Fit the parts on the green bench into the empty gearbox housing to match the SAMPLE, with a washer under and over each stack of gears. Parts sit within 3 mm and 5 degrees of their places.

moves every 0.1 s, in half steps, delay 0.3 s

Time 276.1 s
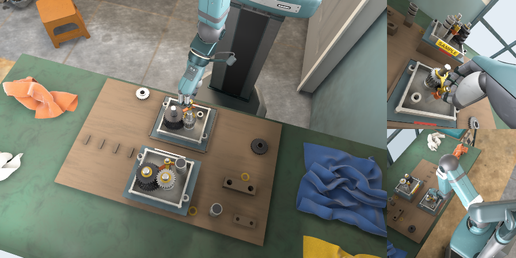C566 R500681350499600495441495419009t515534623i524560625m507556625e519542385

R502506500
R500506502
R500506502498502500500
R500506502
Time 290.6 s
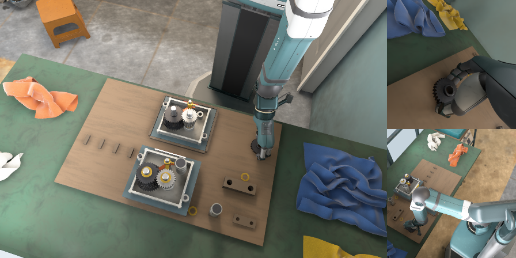C566 R563706320500600500502500400055t515510624i524580626m506580625e558566359

Rt501508499i500497499m500498499
Rt501515499i499494499m500495499
Rt501518498i499492499m500493498
R500500500
R500488500t501518497i499490499m500491498
R498472502
R485446505500502500500
R467426509500508500500
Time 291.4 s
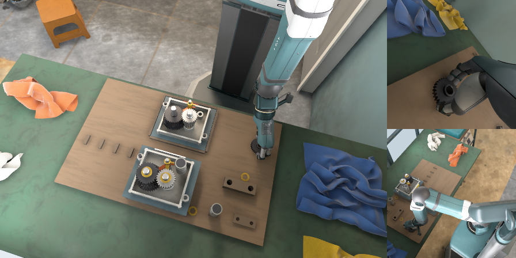C566 R563706320500600500502500400049t515513624i524578625m506578625e558566359

R443422516500514500500
R423428521500518500500
R410440525500522500500
R402448527500524500500
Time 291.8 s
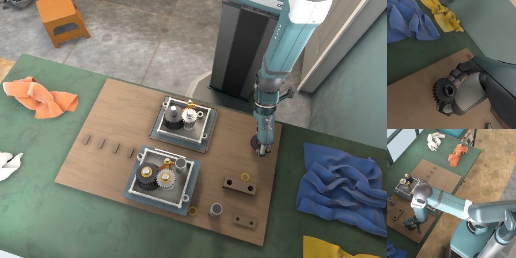C566 R561699320500600500501500400049t515513624i524578625m506577625e556557363

R397454530502526500500
R395456529502526500500
R393458529500528500500
R391460528500528500500
